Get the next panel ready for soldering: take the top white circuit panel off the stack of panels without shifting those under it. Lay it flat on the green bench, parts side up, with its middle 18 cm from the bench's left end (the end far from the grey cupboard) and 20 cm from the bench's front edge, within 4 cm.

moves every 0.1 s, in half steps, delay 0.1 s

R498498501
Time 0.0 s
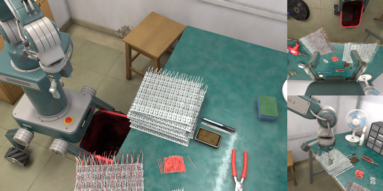C554 R435668379499600500528500596070

B495500500
B483500500
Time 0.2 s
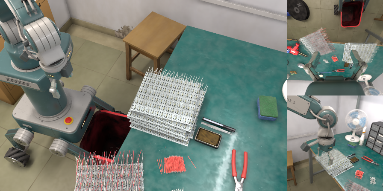C554 R435668380499600500528500596070

R497496500 B470500500
B467500500
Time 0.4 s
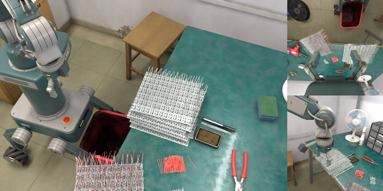C554 R429668381499600500528500596070

B477500500
hold
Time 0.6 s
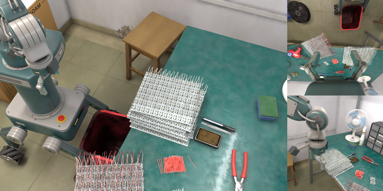C554 R423667383499600500528500596070

hold
hold
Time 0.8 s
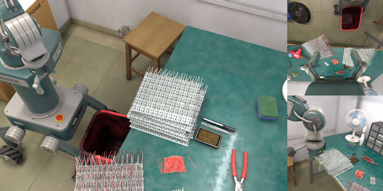C554 R424668383499600500528500596070

hold
hold
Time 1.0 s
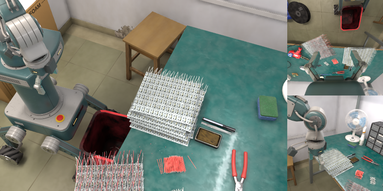C554 R424668383499600500528500596070

R522516498495510494460
R543534496490522490460
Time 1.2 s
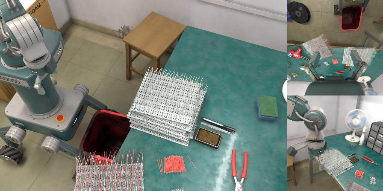C554 R424668383500600499529501596070

R557546497487528487460
R561548499486530483467
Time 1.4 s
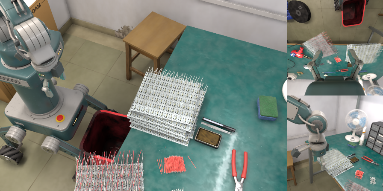C554 R430673382503600495538503592053

R564546502489530480500
R563544505491530479500
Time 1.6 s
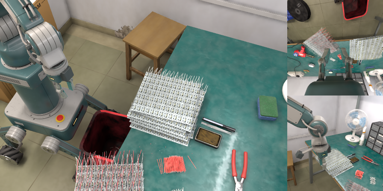C554 R439680382510599488551505586028

R562544509491530476500
R561542512492530475500
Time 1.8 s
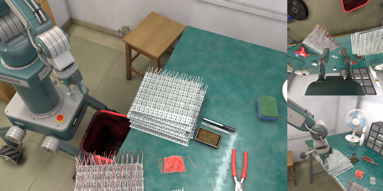C554 R444683383515598485558504581028

R558540514495530475500
R556538518497530474500
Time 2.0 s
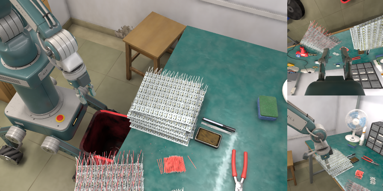C554 R451688384521596480567500574028

R555536522498528473500
R554534525500528472500
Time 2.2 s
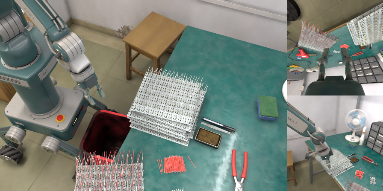C554 R458694387529592476576493564028

R553532526503526472500
R548530530504526471500
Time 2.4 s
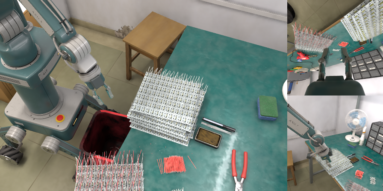C554 R463697389534590474580486558028

R545528533506524469500
R545526536509522470500
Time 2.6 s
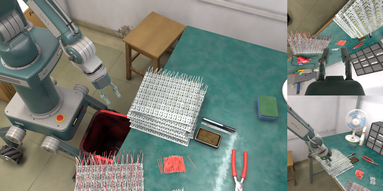C554 R470701393543585471584474548028

R543524537509522470500
R540522539511522470500
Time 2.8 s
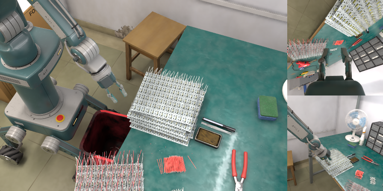C554 R474704396550581470584463540028

R537520542514522470500
R534518545514518470500
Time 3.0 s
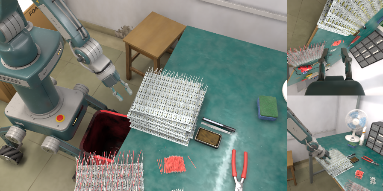C554 R479707400556577469582452531028

R530516546516516469500
R528514547517516470500
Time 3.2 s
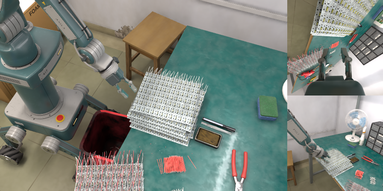C554 R481708404561573470579444525028

R525514547520516471500
R522512546520516471500
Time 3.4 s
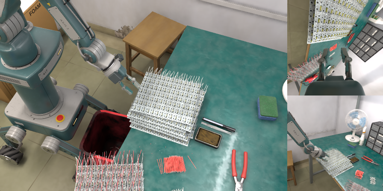C554 R485711410568567471572432514028

R518512547520514471500
R515510547521512472500
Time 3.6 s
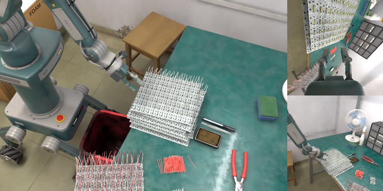C554 R488712416574561471565424505028

R513506544522510474500
R510504541521508475500
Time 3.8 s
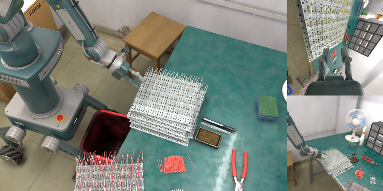C554 R489713420578556473557418495028

R507502533516506482500
R502502522511504488500
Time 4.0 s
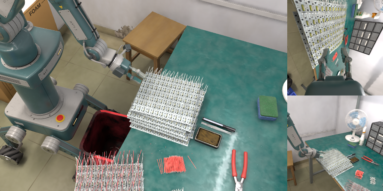C554 R490714424582552474551415489028

R500498510506500492500
R500498503
